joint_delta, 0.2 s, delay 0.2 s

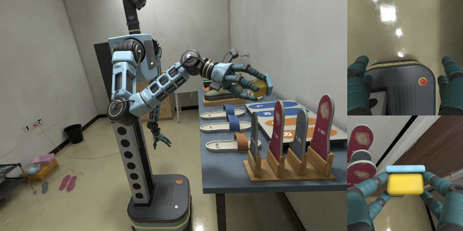R joints -6 42 19 124 6 -66 86, 521 -508 1129, 79 -50 -35, -18 -74 65, 50, tips 18 -33 130, 19 34 131, -19 33 131, -19 -32 131. L joints -2 16 -113 37 -17 -40 -55, 14 275 497, 16 24 -96, 99 -7 14, 112, tips 19 66 131, 19 -66 131, -19 -66 131, -19 66 131. Torso joints 777. Base. Camera 364 -1043 1281, -15 92 -37, 98 11 -14

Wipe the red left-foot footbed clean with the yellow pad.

R736504478327850292508485t500521495i499468490m499467489r499532489 L499498500497500501501500 B500500500
